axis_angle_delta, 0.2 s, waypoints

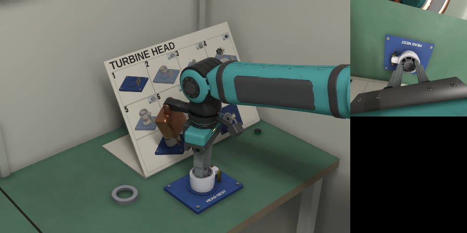R 369 -77 68, 0 0 -100, -9 100 0, 32. Camera -79 820 787, 43 -75 -50, -87 -50 -1

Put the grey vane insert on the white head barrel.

position: 0.1 0.0 0.0; gripper: 4.0
